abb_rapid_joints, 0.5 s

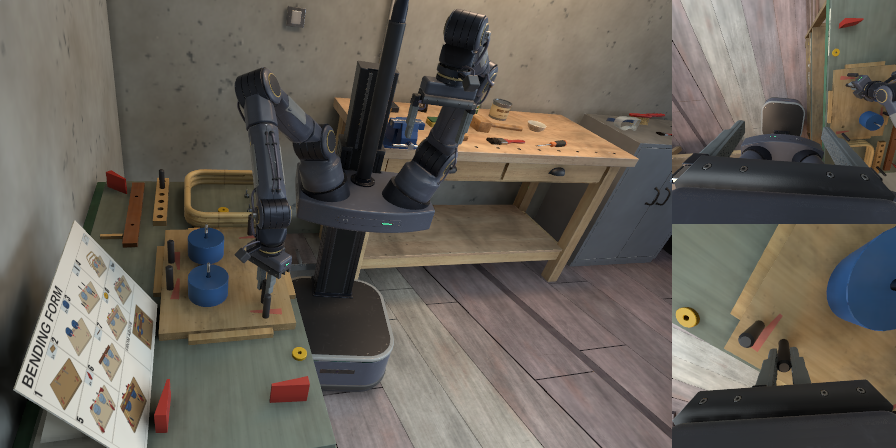R joints 25 42 15 94 -42 48 55, 492 -321 817, 0 0 -100, -64 -77 0, 17. L joints -41 35 -3 42 -15 115 33, 446 21 1259, 0 0 -100, 0 -100 0, 110. Torso joints 496. Base. Camera 1370 -349 1601, -83 17 -54, 9 98 16
T_ROB_R: MoveAbsJ [25.3,42.0,15.3,93.6,-41.8,48.1,54.9], vmax, fine, tool0;
T_ROB_R: g_MoveTo 16.8;
T_ROB_L: MoveAbsJ [-41.0,35.0,-3.0,41.9,-15.4,115.0,33.2], vmax, fine, tool0;
T_ROB_L: g_MoveTo 110.0;
Set_torso [496.3];
Set_base [0.0,0.0,0.0];

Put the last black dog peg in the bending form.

T_ROB_R: MoveAbsJ [25.1,41.1,15.6,93.5,-41.3,49.1,54.6], vmax, fine, tool0;
T_ROB_R: g_MoveTo 29.8;
T_ROB_L: MoveAbsJ [-41.0,35.0,-3.0,42.0,-15.4,115.0,33.2], vmax, fine, tool0;
Set_base [0.2,0.0,0.0];
